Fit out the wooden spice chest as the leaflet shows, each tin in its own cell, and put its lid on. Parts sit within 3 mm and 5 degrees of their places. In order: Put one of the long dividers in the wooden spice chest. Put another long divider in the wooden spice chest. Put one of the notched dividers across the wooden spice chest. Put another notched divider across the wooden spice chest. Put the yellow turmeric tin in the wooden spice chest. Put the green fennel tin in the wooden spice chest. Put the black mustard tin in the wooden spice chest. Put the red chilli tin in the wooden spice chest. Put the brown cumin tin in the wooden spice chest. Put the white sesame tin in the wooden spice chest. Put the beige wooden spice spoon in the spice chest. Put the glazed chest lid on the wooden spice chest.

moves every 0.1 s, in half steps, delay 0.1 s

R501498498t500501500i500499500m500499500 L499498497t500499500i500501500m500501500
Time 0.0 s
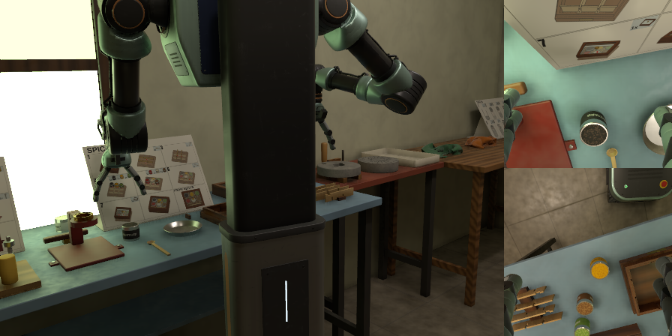C512 R544559620500600500408500462126t500425646i512574647m488574647e599514564 L386589605500600500592500538126t500575645i512426647m488426647e416533531

R511506506500512500500t500509500i500491500m500491500 L497488491t500491500i500509500m500509500
R526516517500528500500t500512500i500488500m500488500 L493474477t500488500i500512500m500512500
R546532527500548500500t500511500i500489500m500489500 L488458460t500489500i500511500m500511500
R565546538500568500500t500508499i500490499m500490499 L484442446t500492500i500511500m500511500
R577552540502580501500t500506500i500489500m500489500 L483446429t500493500i500511500m500511500
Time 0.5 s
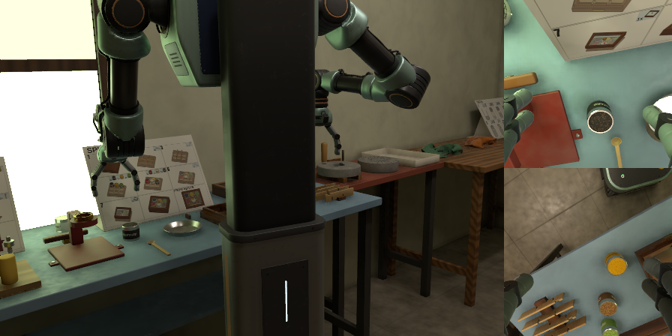C512 R550563624500600499402500482108t500437646i512562647m488562647e601510564 L385584600500600500592500538109t500564646i512438647m488438647e415534527

R581554535503584499500t500506500i500489500m500489500 L484466413t500494500i500511500m500511500
R585556530501586498500t500506500i500488500m500488500 L490482400t500494500i500511500m500511500
R586556520500586500500t500507500i500489500m500489500 L497492398t500494500i500511500m500511500
R589556512502586501500t500508500i500489500m500489500 L507494399t500493500i500504500m500504500
R589556506503584499500t500508500i500488500m500488500 L519494401t500492500i500504500m500504500
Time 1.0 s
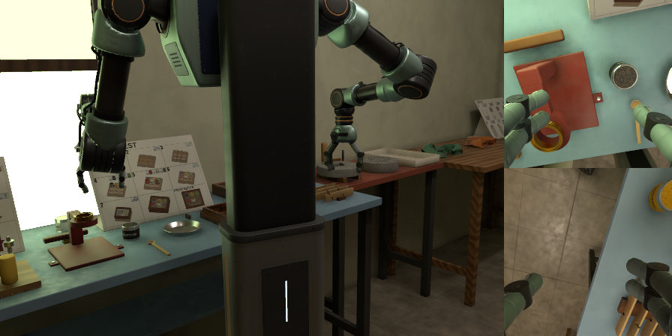C512 R575581634500600499423500564080t500447646i512544647m488544647e606504564 L382576575499600500592500538080t500553646i512455647m488455647e409539505

R589554497503582499500t500509500i500488500m500488500 L528496406t500491500i500503500m500503500
R589554491501582498500t500509500i500488500m500488500 L535496412t500499500i500504500m500504500
R576544487501570498500t500509500i500488500m500488500 L534496429t500487499i500514499m500514499
R556534489502552501500t500511500i500487500m500487500 L528498446t500498500i500501500m500501500
R535520490502532501500t500512500i500487500m500487500 L517498468t500498500
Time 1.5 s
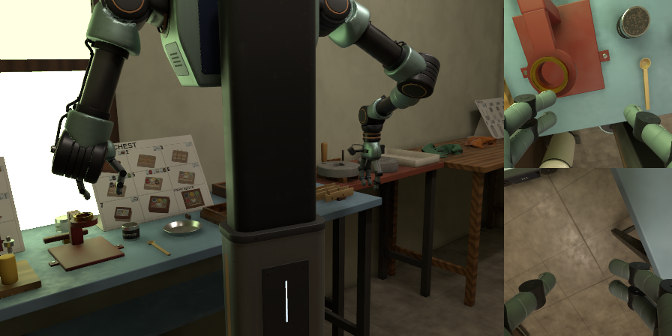C512 R597595633500600500485500599049t500461646i512526647m488526647e607503562 L391574552499600500593500538060t500541646i512464647m488464647e406537479

R513506494t500512500i500493500m500493500 Lt500502500
Rt500513500i500494500m500494500
Rt500513500i500496500m500496500
Rt500504499i500498499m500498499
Rt500509496i500491497m500491497
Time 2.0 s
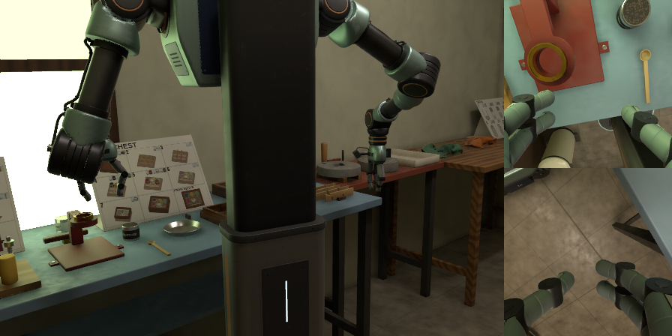C512 R600597633499600500494500600021t500478646i512516647m488516647e607503561 L392574550500600500592500538065t500542646i512460647m488460647e407536475

Rt500505500i500499500m500499500
R499496496t500508498i500495498m500495498 L499498496
Rt500513495i500491496m500491496
R499496497t500500501i500503501m500503501
L499500496
